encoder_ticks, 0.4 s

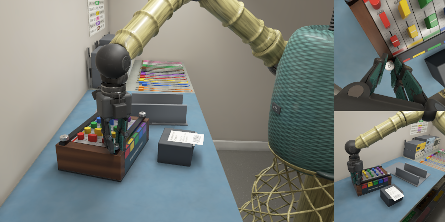R joints 127 -5 47 80 -39 -62 120, 764 195 124, 1 0 -100, -90 -43 0, 20. Torso joints 572. Base. Camera 708 902 511, -11 -92 -38, -99 10 4
3491,1995,2580,2958,1605,1346,3418,20,572,0,0,2048

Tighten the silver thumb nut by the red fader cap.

3494,1997,2580,2960,1608,1349,3426,35,572,0,0,2048
